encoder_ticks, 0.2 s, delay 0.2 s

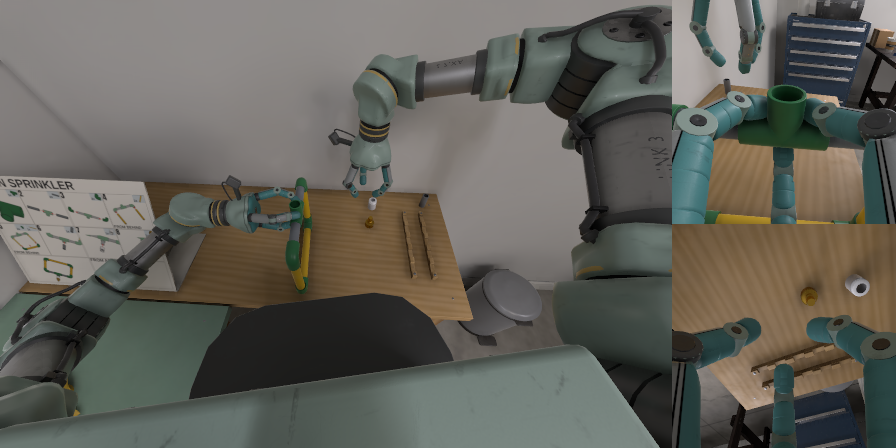R joints 110 28 -114 98 -99 88 -78, 509 -132 198, 0 1 -100, 44 -90 -1, 42, tips 0 -29 147, 25 14 147, -25 15 147. L joints 38 42 -46 100 -61 63 -151, 446 45 202, -7 -100 -4, -83 4 56, 29, tips 0 23 146, 20 -8 146, -20 -12 146. Torso joints 376. Base. Head -7 53. Camera 100 -8 603, 60 -7 -80, -12 -99 0
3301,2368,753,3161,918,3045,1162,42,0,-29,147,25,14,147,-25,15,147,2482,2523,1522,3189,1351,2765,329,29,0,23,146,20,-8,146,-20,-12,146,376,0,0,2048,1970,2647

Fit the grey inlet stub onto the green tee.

3266,2465,689,3069,908,3009,818,43,0,-29,147,25,14,147,-25,15,147,2481,2523,1521,3188,1350,2766,329,14,0,-11,125,-21,12,112,20,11,113,376,0,0,2048,1969,2647
